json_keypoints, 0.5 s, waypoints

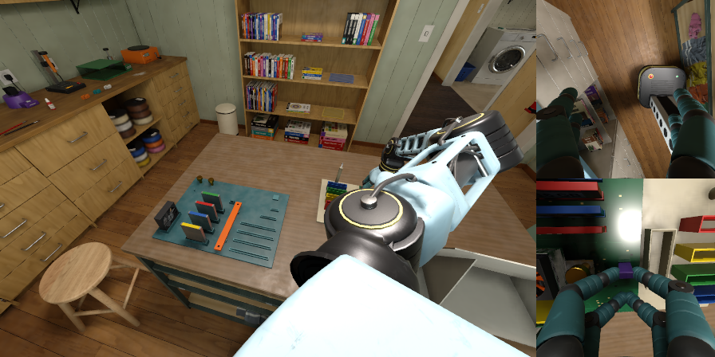R 73 -727 64, 7 1 -100, 94 33 7, 10, tips 19 -13 128, 19 14 130, -19 5 131, -19 -4 131. L 299 358 230, 0 0 -100, 0 -100 0, 112, tips 19 66 131, 19 -66 131, -19 -66 131, -19 66 131. Base. Head -55 44. Camera 97 -66 660, 41 -59 -69, -82 -57 0
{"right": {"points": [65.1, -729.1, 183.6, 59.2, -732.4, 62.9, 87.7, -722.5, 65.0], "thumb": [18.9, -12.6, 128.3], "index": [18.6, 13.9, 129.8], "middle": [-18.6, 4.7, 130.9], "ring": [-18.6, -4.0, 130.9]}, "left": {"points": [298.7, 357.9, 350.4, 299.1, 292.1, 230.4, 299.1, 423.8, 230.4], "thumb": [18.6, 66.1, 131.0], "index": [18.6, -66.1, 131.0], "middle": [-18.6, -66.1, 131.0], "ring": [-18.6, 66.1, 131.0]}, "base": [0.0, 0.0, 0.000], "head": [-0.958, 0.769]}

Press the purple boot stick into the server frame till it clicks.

{"right": {"points": [64.7, -727.3, 181.0, 54.8, -733.5, 59.9, 92.9, -720.2, 62.9], "thumb": [18.9, -18.8, 128.5], "index": [18.6, 19.4, 130.0], "middle": [-18.6, 10.2, 131.3], "ring": [-18.6, -10.4, 131.3]}, "left": {"points": [298.9, 356.7, 350.6, 299.1, 291.0, 230.6, 299.2, 422.7, 230.7]}}
